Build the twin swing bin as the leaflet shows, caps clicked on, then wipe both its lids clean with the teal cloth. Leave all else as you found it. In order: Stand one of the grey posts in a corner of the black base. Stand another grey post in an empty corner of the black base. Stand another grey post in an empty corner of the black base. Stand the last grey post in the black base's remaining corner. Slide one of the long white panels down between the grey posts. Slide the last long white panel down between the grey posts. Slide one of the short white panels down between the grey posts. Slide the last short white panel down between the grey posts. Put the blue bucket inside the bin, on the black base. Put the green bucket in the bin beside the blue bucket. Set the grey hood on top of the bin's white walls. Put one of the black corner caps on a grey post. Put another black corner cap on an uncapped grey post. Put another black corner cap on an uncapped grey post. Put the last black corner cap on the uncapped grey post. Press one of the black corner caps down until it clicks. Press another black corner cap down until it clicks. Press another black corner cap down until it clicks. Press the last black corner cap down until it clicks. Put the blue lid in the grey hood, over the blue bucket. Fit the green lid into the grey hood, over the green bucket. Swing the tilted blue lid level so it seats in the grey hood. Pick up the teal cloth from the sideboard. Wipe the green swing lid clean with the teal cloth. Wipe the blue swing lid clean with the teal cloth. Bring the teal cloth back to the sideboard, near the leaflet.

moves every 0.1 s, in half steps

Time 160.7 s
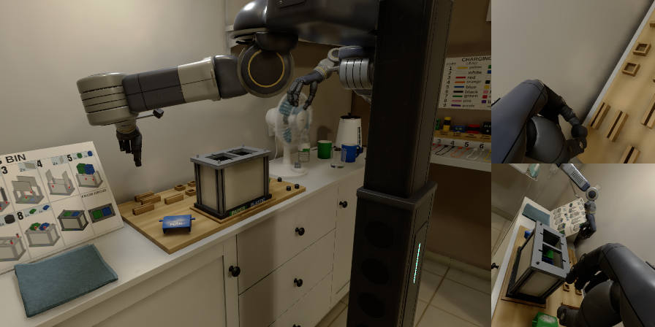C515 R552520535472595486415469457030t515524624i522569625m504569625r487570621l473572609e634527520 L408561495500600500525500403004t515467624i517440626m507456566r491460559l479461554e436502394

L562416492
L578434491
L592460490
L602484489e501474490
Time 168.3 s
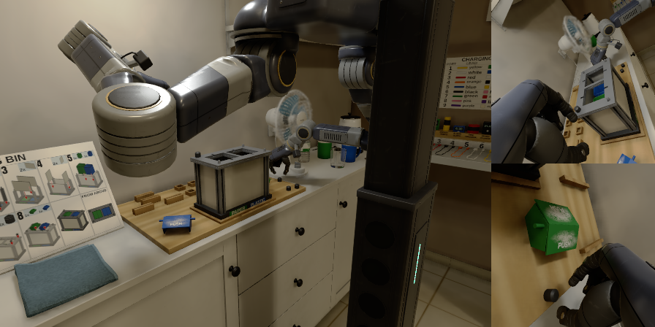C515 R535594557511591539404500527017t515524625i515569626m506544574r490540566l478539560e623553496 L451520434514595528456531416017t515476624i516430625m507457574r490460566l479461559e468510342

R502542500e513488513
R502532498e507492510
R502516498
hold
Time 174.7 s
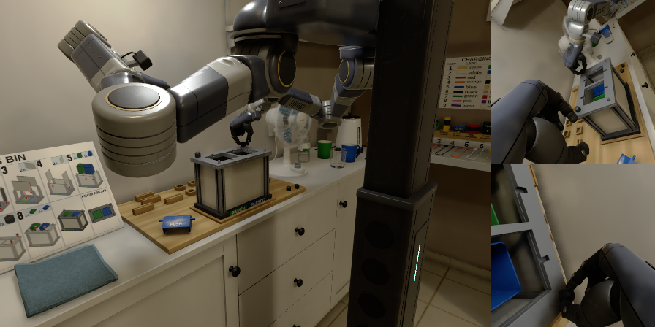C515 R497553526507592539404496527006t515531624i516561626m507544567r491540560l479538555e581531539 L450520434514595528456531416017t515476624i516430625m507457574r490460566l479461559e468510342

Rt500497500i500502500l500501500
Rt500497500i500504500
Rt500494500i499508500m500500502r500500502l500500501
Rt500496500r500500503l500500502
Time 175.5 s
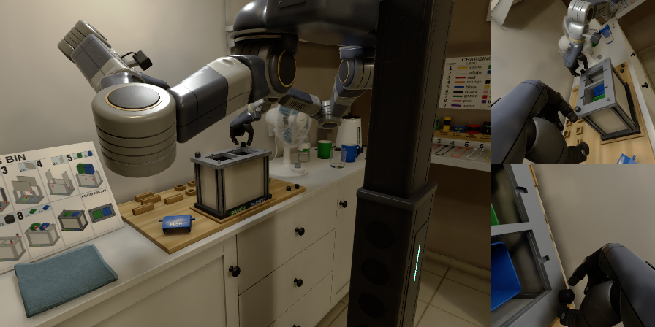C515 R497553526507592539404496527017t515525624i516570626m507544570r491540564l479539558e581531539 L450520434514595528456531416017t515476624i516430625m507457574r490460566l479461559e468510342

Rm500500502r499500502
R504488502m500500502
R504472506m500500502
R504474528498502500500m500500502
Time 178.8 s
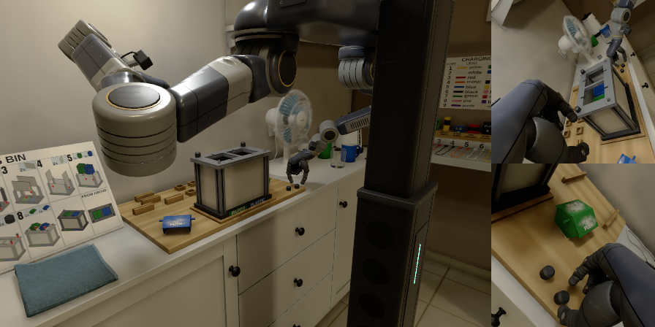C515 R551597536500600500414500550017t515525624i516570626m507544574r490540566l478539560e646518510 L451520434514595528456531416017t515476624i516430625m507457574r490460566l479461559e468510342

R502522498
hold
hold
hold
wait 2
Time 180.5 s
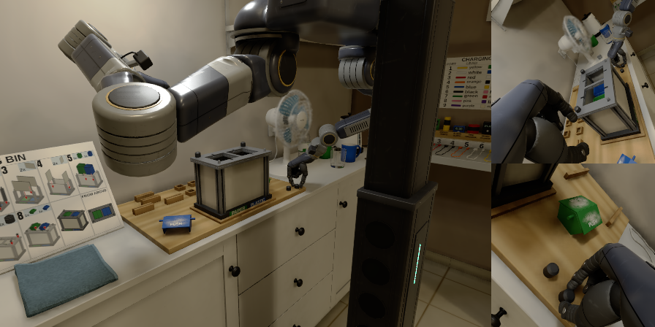C515 R550599536500600500414500550007t515530624i515562626m507544574r490540566l478539560e645520510 L451520434514595528456531416017t515476624i516430625m507457574r490460566l479461559e468510342

Rt501514495i502485494
Rm500500497l501500497
Rt501516495i502485495m500500497r500500497l501500497
Ri502486496m500500497
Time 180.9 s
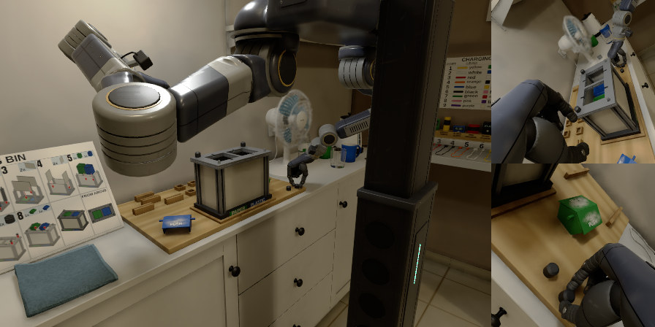C515 R550599536500600500414500550006t515531624i516559625m507544571r490540563l479539557e645520510 L451520434514595528456531416017t515476624i516430625m507457574r490460566l479461559e468510342

Rm500500497r500500497l501500498
Rt501515496m500500497r500501497l500500498
Rl501499499
hold
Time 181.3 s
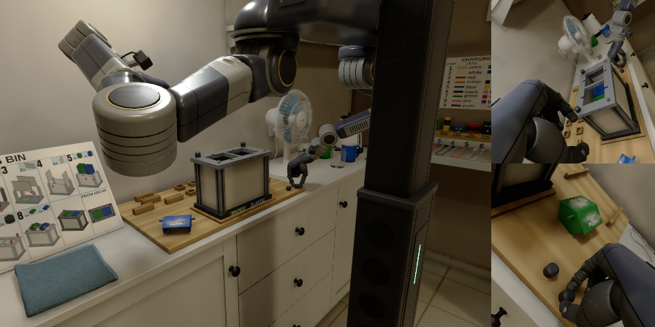C515 R550599536500600500414500550005t515532624i516560625m507544567r490541559l479539554e645520510 L451520434514595528456531416017t515476624i516430625m507457574r490460566l479461559e468510342

Ri503485494
hold
hold
Ri502486495
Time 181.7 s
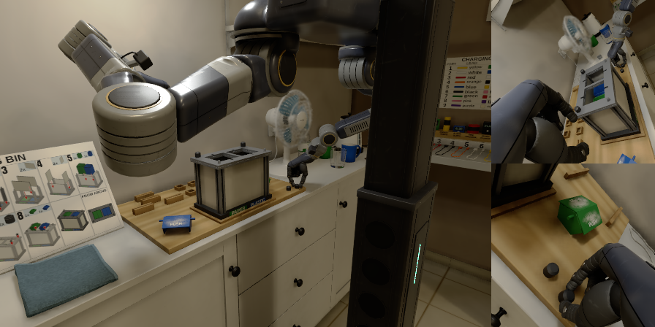C515 R550599536500600500414500550006t515531624i516560625m507544567r490541559l480538554e645520510 L451520434514595528456531416017t515476624i516430625m507457574r490460566l479461559e468510342

hold
hold
hold
hold
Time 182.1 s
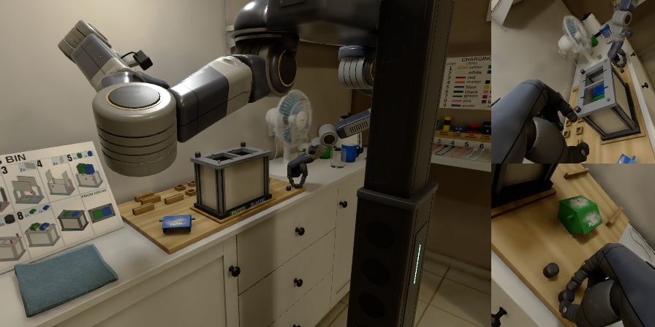C515 R550599536500600500414500550006t515531624i516560625m507544567r490541559l480538554e645520510 L451520434514595528456531416017t515476624i516430625m507457574r490460566l479461559e468510342

R502478498
R500454496500498500500
R493428492500492500500
R485410485500484500500
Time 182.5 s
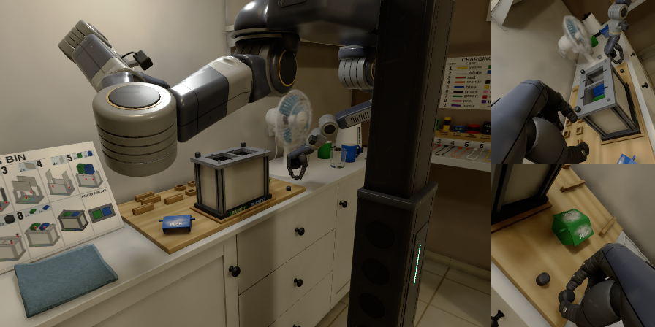C515 R550590535500600500412500548006t515531624i516560625m507544567r490541559l480538554e646513512 L451520434514595528456531416017t515476624i516430625m507457574r490460566l479461559e468510342

R481400481500478500500
R479400479500476500500
R477400479498476500500e473364546
R477400479498476500500
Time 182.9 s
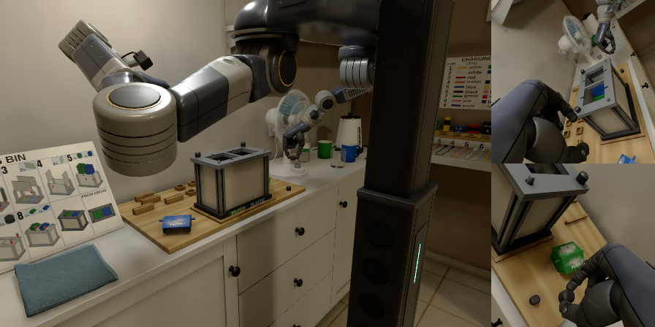C515 R544565531501600500405500530006t515531624i516560625m507544567r490541559l480538554e643488523 L451520435514595528456531416017t515476624i516430625m507457574r490460566l479461559e468510342

R471400486500474500500e465384514
R461406493500474502500e482452505
R444422508498472502500e476508528
R429442525498470500500
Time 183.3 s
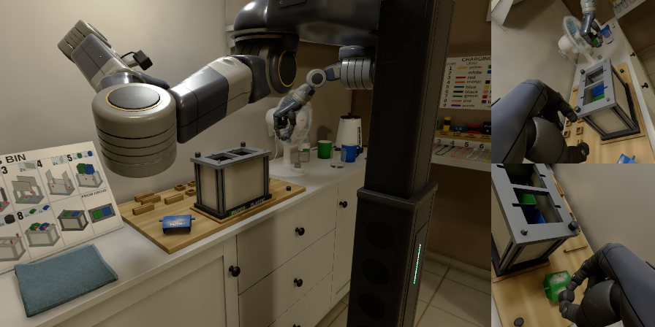C515 R534547531500600501400500509005t515531624i516560625m507544567r490541559l480538554e636474527 L451520434514595528456531416017t515476624i516430625m507457574r490460566l479461559e468510342

R418466539498470500500
R417486544500472500500
R433496524500472502500
R460498497500470502500e458526529
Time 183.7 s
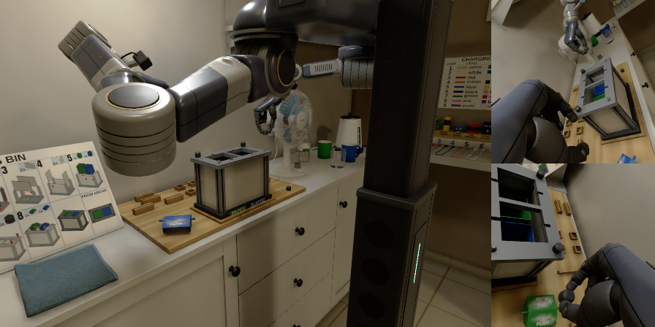C515 R517544538500600500401500487005t515531624i516560625m507544567r490541559l480538554e621482540 L450520435514595528456531416017t515476624i516430625m507457574r490460566l479461559e468510342

R497498460500470502500e487516509
R530498432500472500500e516510493
R545500415500474500500e529504484
R540502409500476500500e523502486
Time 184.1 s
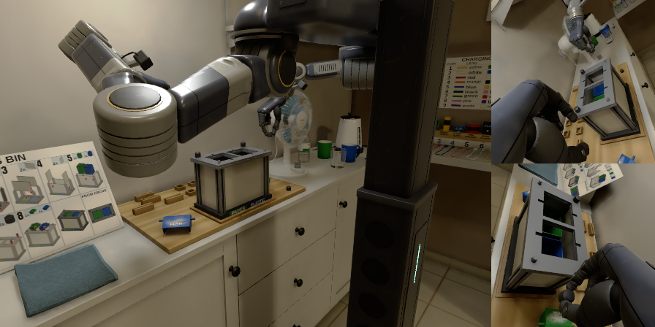C515 R523544522500600500406500466005t515531624i516560625m507544567r490541559l480538554e623484540 L451520434514595528456531416017t515476624i516430625m507457574r490460566l479461559e468510342

R504508412500474500500e481502511
R467512422500476500500e438504534
R456516445500482500500e430502535
R468514466500488500500e449504523
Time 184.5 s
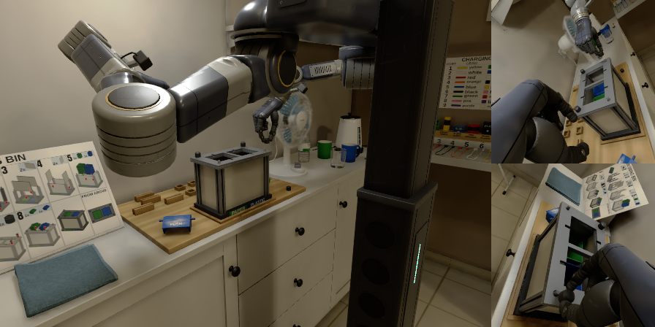C515 R517547508500600501412500452005t515531624i516560625m507544567r490541559l480538554e614484544 L450520435514595528456531416017t515476624i516430625m507457574r490460566l479461559e468510342

R487508483e477504512
Re492502503
hold
hold
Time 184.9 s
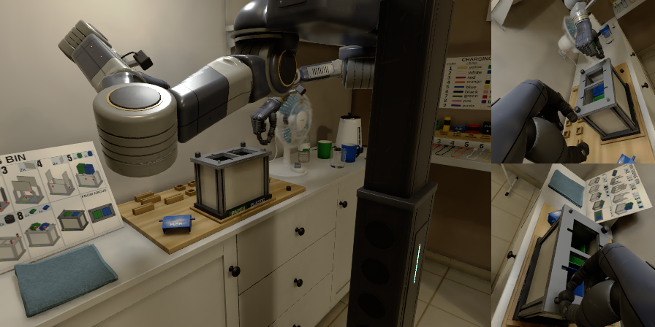C515 R516547507500600501413500451005t515531624i516560625m507544567r490541559l480538554e610484545 L451520434514595528456531416017t515476624i516430625m507457574r490460566l479461559e468510342

R500506502496500502500
R500514504
R504516502498500502500
R504514500
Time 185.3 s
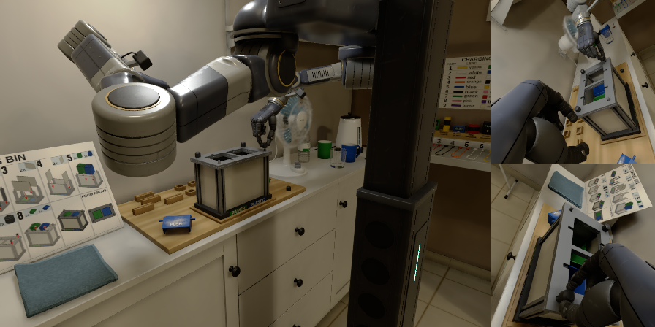C515 R516550507499600498413498451005t515531624i516560625m507544567r490541559l480538554e611487545 L450520434514595528456531416017t515476624i516430625m507457574r490460566l479461559e468510342

R504512500
R502512500
hold
hold
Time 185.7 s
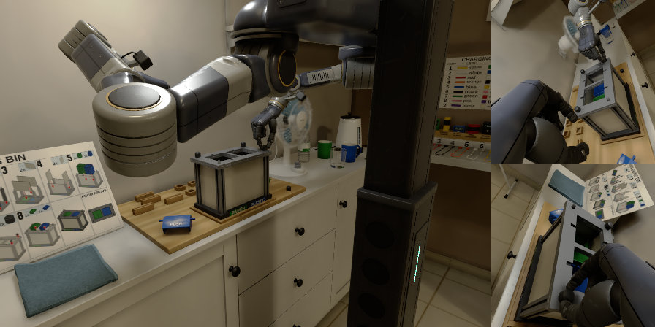C515 R516552507499600498413498451005t515531624i516560625m507544567r490541559l480538554e611489545 L451520434514595528456531416017t515476624i516430625m507457574r490460566l479461559e468510342

hold
hold
Rt501508498i501493498l500499500
R502500498t501500500i500499500l500500501
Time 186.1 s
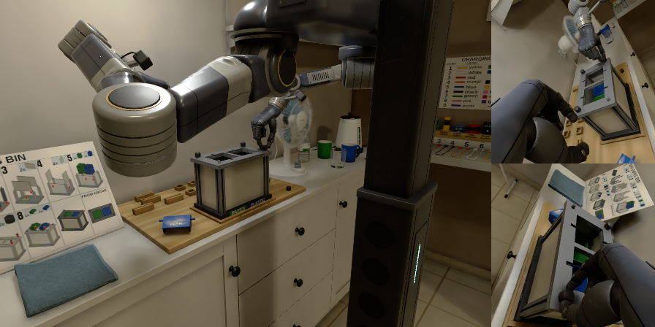C515 R516552507498600499413498451006t515531624i516560625m507544567r490541559l479538554e611489545 L451520434514595528456531416017t515476624i516430625m507457574r490460566l479461559e468510342

Rt500498500i500501500l500501500
Rt500497500i500502500l500501500
Rt500497500i500504500
Rt500494500i500508500m500500502r500500502l501500501
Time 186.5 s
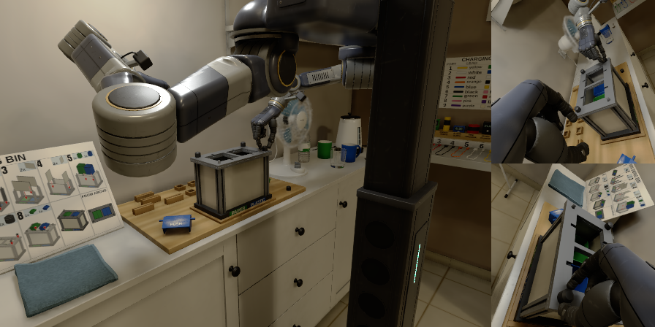C515 R516552507498600499413498451011t515528624i516563626m507544567r490541559l479539554e611489545 L450520434514595528456531416017t515476624i516430625m507457574r490460566l479461559e468510342

Rt500496500i499507500m500499503r500498503l500500503
Rm500500505r500498503
Rm499500505r500499503l500500503
Rm499499503l500501503
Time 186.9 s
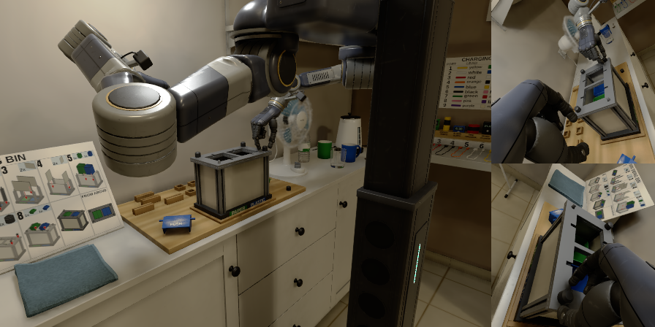C515 R516552507498600499413498451017t515524624i515569626m507544572r490539562l478539557e611489545 L451520434514595528456531416017t515476624i516430625m507457574r490460566l479461559e468510342

Rm500500502r500500502l501500502
Rr500500502
R504488500m500501501
R504470502e506484498
R519456515498496502500r500501501e525488486
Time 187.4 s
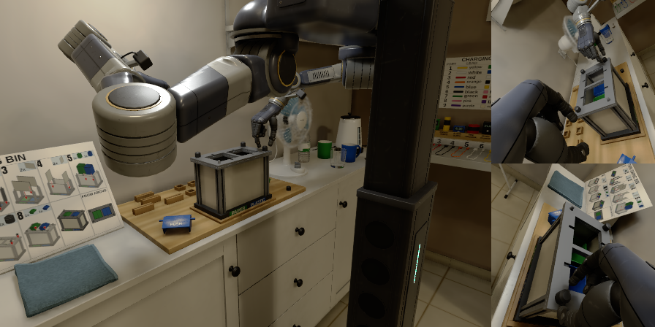C515 R516549507498600499413498451018t515524624i515570626m506544574r490539565l479539559e612487545 L450520434514595528456531416017t515476624i516430625m507457574r490460566l479461559e468510342

R542450535496492504500r500501501e562506472 Le498494500
R564456554496490504500
R574476563496490504500
R568512560496490506500e561548456
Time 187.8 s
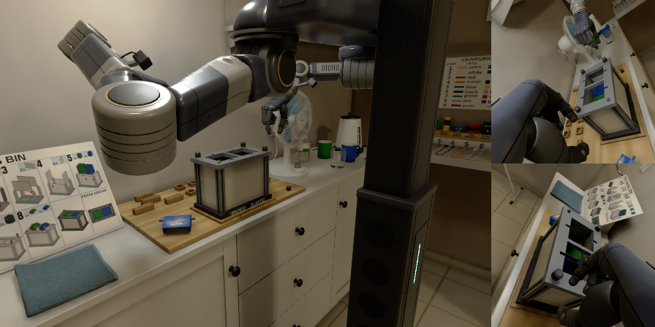C515 R526541516496600497416495446018t515524624i515570626m506544574r490540566l479539559e627492537 L450520434515595528456531416017t515476624i516430625m507457574r490460566l479461559e468509341

R551552547496488506500e536556468
R536584532496488504500e521560477
R526596522496488504500e505562484
R521596517496488504500e499558486
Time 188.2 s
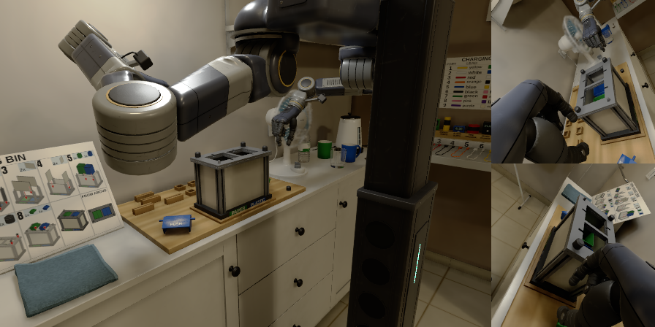C515 R536557526491599492422488438018t515524624i515570626m506544574r490540566l479539559e633505531 L451520434514595528456531416017t515476624i516430625m507457574r490460566l479461559e468509342

R521598517496490504500e497560484
R521598517498490504500e493554486
R521596515498490504500e489552487
R517580513498492504500e485544491
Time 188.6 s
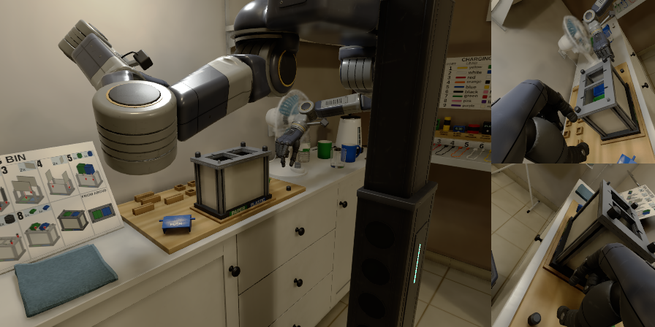C515 R540578530488599489428484433018t515524624i515570626m506544574r490540566l479539559e632517527 L451520434514595528456531416017t515476624i516430625m507457574r490460566l479461559e468509342

R511560507500494502500e488530495
R506536502500496500500
hold
hold
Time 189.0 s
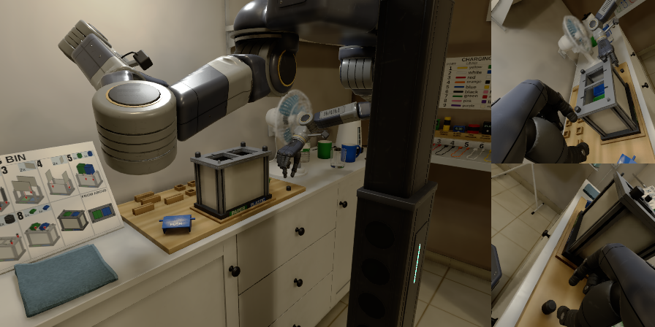C515 R542587531488598487430482431018t515524624i515570626m506544574r490540566l479539559e630522526 L451520434514595528456531416017t515476624i516430625m507457574r490460566l479461559e468509342

hold
hold
R500512500
R500528500
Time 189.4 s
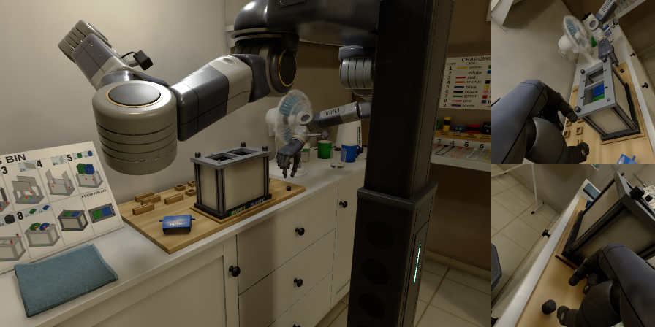C515 R542588531488598488430483431018t515524624i515570626m506544574r490540566l479539559e630523526 L451520434514595528456531416017t515476624i516430625m507457574r490460566l479461559e468509342

R502542498
R502546498
R502540500e490516499
R502530500e492510501
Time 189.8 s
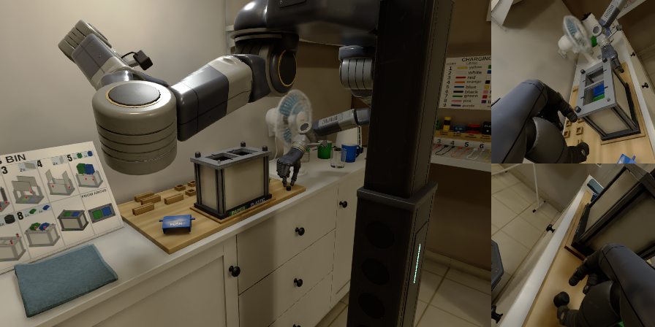C515 R542597531488598487430482431018t515524624i515570626m506544574r490540566l479539559e628527525 L451520434514595528456531416017t515476624i516430625m507457574r490460566l479461559e468509342

R502516498
R500504498
hold
hold
Rt500504500i500495500
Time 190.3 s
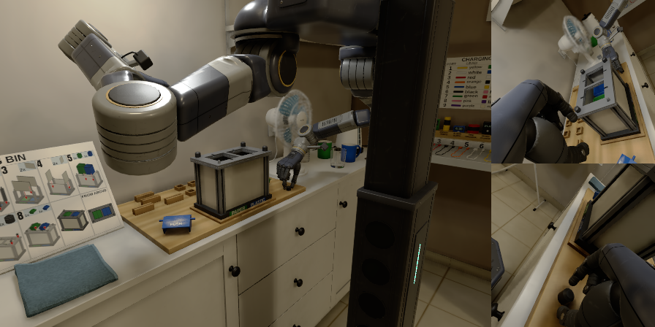C515 R542599531488599488430483431018t515524624i515570626m506544574r490540566l479539559e627528525 L451520434514595528456531416017t515476624i516430625m507457574r490460566l479461559e468509342

Rt500505500
Ri500494500
Rt500505500i500494500
Rt500506500i500494500
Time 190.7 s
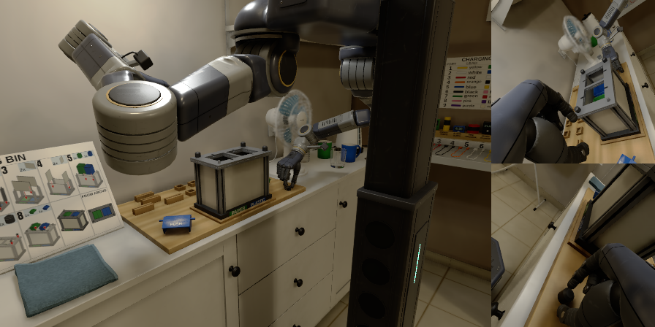C515 R542599531488599488430483431013t515525625i515564626m506544574r490540566l479539559e627528525 L451520434514595528456531416017t515476624i516430625m507457574r490460566l479461559e468510342

Ri501494500
Rt500507500i501494500
Rt500509499i501494500
Rt500505498i500498499
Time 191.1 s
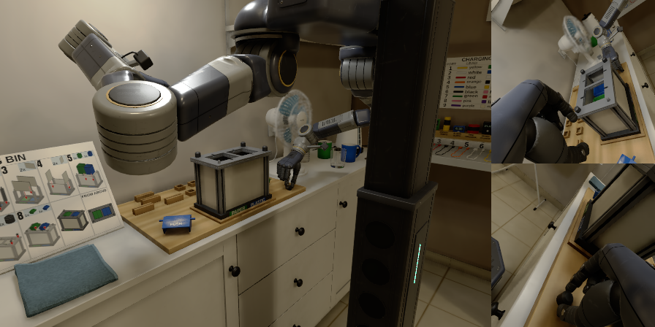C515 R542599531488599488430483431009t515526626i516558626m506544574r490540566l479539559e627528525 L451520434514595528456531416017t515476624i516430625m507457574r490460566l479461559e468509342

Rt500511497i501493497m500500499r500500499l500501500
Rt501516495i502487494m500500497r500500497l500501498
Rt501520494i503484493l501500497
Ri502485494m500500497r500500497l501500497
